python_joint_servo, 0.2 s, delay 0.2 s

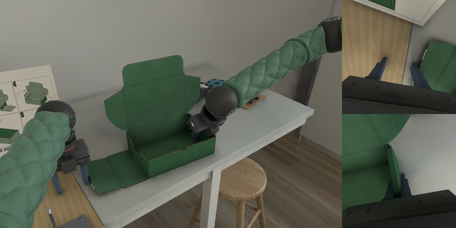R joints 77 32 -100 112 42 -85 103, 746 -48 19, 50 -15 -85, -28 -96 0, 9. L joints 70 50 -80 88 77 -84 22, 842 359 13, 0 0 -100, -27 -96 0, 60. Torso joints 668. Base. Camera 270 556 567, 60 -61 -52, -71 -70 0
right.servo_j([1.349, 0.556, -1.741, 1.946, 0.737, -1.484, 1.794])
right.gripper.move(0.009)
left.servo_j([1.214, 0.871, -1.403, 1.540, 1.343, -1.458, 0.384])
left.gripper.move(0.060)
torso.move(0.668)
base.move(0.000, 0.000, 0.000)

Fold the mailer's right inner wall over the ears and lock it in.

right.servo_j([1.344, 0.554, -1.759, 1.956, 0.661, -1.496, 1.820])
right.gripper.move(0.007)
left.servo_j([1.216, 0.873, -1.403, 1.544, 1.343, -1.460, 0.386])
torso.move(0.666)
